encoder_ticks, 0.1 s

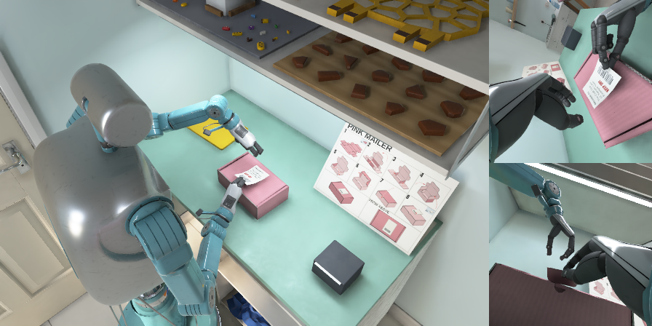R joints 7 12 -52 87 52 40 -28, 446 29 905, 79 53 -31, 41 -8 91, 0, tips 16 42 124, 18 53 125, 6 45 63. L joints 47 24 -39 98 51 -73 -42, 540 89 962, 37 8 -92, -20 98 1, 30, tips 15 -25 125, 21 -69 125, 4 -69 125. Torso joints 349. Base. Camera -48 -737 1962, 38 57 -73, 81 -58 -3
2131,2183,1462,3033,2643,2498,1733,0,16,42,124,18,53,125,6,45,63,2583,2319,1599,3168,2631,1220,1574,30,15,-25,125,21,-69,125,4,-69,125,349,0,0,2048

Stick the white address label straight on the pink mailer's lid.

2131,2184,1462,3033,2643,2498,1734,0,18,52,121,19,45,122,6,45,63,2578,2290,1580,3140,2606,1240,1577,30,15,-24,125,21,-69,126,4,-69,125,349,0,0,2048
